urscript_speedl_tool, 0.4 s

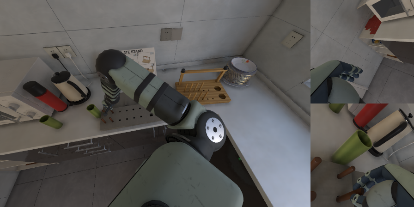R -312 619 367, 0 100 0, -85 0 52, 4, tips 13 31 103, 20 48 105, 5 48 104, -9 34 54. L -569 348 -171, 0 100 0, 99 0 -12, 81, tips 13 10 103, 18 -89 104, 3 -89 105, -11 -90 102. Base. Head -48 56. Camera 1502, 0 83 55, 100 0 0

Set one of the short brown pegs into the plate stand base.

speedl(in_tool([-0.001, -0.002, -0.051, 0.00, 0.00, 0.00]), a=5) # right
rq_move(255) # right
set_thumb([0.000, 0.003, 0.001]) # right
set_index([-0.002, -0.003, 0.000]) # right
set_middle([-0.002, -0.003, 0.001]) # right
set_ring([0.001, 0.000, -0.006]) # right
speedl(in_tool([0.000, 0.000, 0.000, 0.00, 0.00, 0.00]), a=5) # left
rq_move(0) # left
set_thumb([0.000, 0.000, 0.000]) # left
set_index([0.000, 0.000, 0.000]) # left
set_middle([0.000, 0.000, 0.000]) # left
set_ring([0.000, 0.000, 0.000]) # left
set_base([0.000, 0.000, 0.000])
set_head([0.00, 0.00])
